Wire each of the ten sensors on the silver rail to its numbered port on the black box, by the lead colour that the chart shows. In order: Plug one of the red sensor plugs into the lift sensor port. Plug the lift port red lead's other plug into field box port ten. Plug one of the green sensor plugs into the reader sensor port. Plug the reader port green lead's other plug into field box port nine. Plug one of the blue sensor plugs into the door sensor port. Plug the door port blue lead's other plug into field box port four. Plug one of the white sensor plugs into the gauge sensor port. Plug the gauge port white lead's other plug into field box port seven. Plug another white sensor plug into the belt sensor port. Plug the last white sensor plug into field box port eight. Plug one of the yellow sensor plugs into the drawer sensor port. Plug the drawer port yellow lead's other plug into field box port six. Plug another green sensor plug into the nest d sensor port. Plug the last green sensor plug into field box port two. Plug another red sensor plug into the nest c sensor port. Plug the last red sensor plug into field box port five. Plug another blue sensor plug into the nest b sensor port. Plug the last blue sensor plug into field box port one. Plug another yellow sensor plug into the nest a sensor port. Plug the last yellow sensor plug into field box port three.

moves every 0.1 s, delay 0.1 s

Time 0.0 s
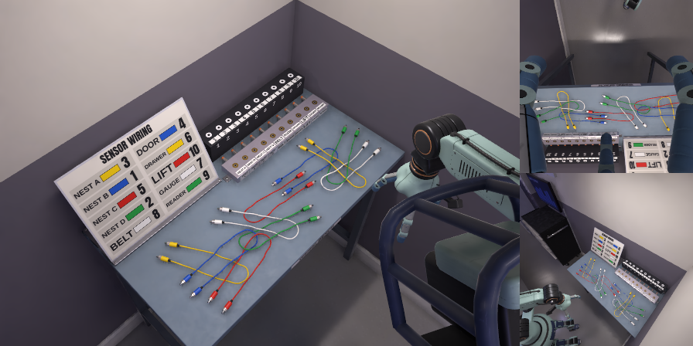C554 R585731391500600501403500475142t500418647i571541647m429541647e618652312

hold
B503499503
B511497512
B523494524
B534490536
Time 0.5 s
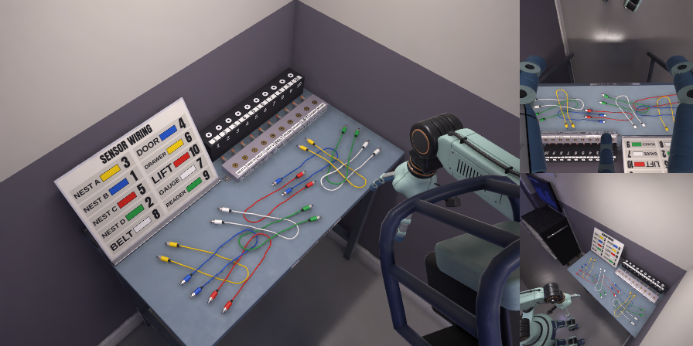C554 R583730392500600501404500472142t500418647i571541647m429541647e618652314

B543488545
B551486553
B558485560
B561485564
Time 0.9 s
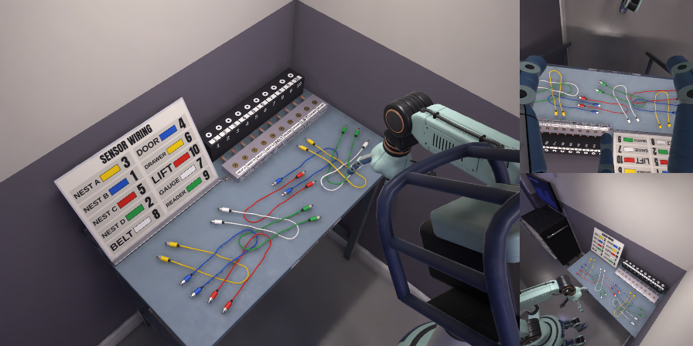C554 R573731405500600501408500461142t500418647i571541647m429541647e617652332

B563485566
B563485566
B560486563
B555486559
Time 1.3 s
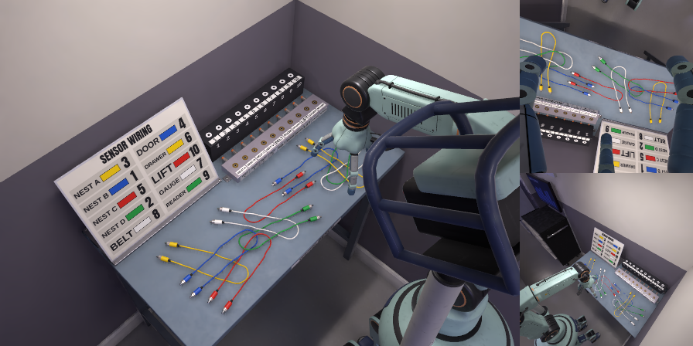C554 R551731425500600501419500441142t500418647i571541647m429541647e611652360

B547488551
B540490543
B530492532
B519494520
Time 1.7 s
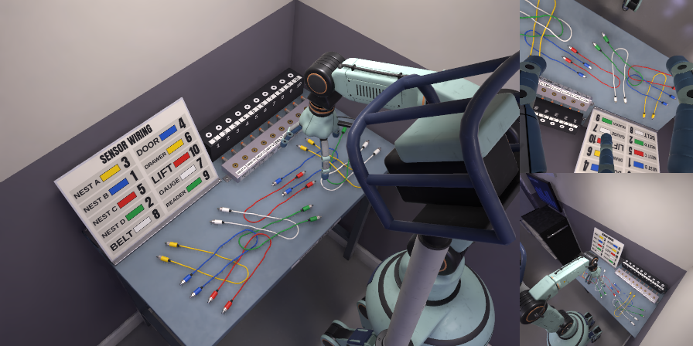C554 R535731434500600501428500431142t500418647i571541647m429541647e603652381

B508497509
hold
hold
hold
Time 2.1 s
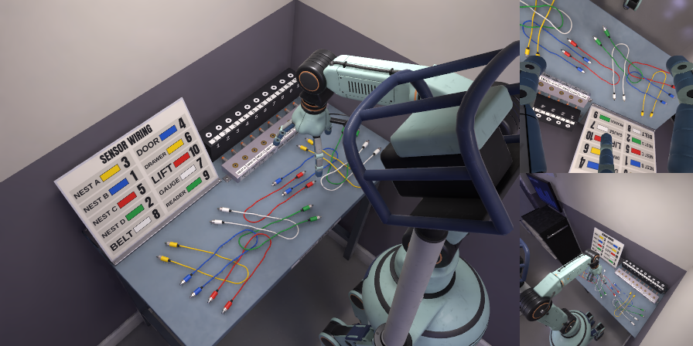C554 R531731436499600501430500428142t500418647i571541647m429541647e600652386

hold
hold
hold
hold
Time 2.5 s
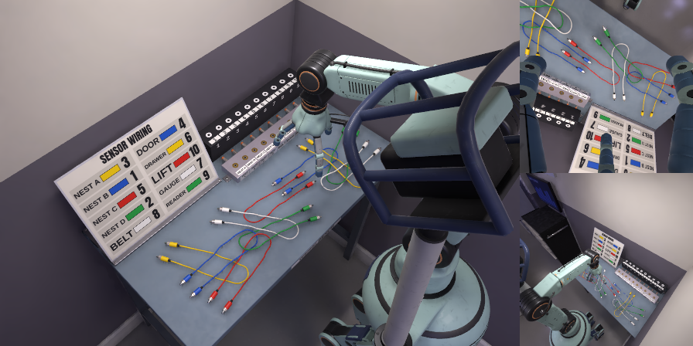C554 R531731436499600501430500428142t500418647i571541647m429541647e600652385

Rt500500499i497498500m503498500
Rt500515504i487493504m513493504
Rt500529508i487492504m513492504
Rt500529506i487492503m513492503
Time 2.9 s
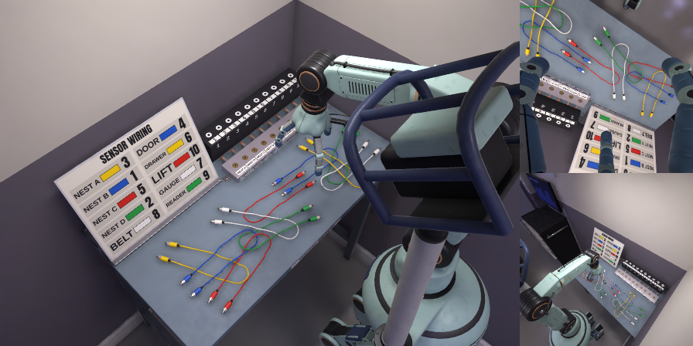C554 R531731436499600501430500428132t500426649i564537649m436537649e600652385

Rt500532502i491495501m509495501
Rt500536496i493496500m507496500
Rt500535492i493496499m507496499
Rt500534487i493496499m507496499
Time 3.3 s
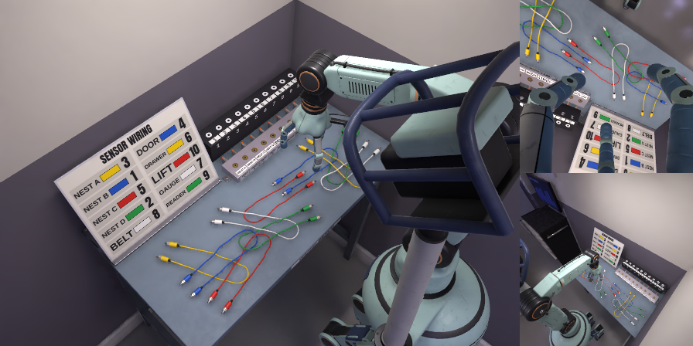C554 R531731436499600501430500428085t500469652i552530650m448530650e600652385

Rt500531482i494496499m506496499
Rt500528478i494497498m506497498
Rt500524477i494497498m506497498
Rt500519481i494497498m506497498
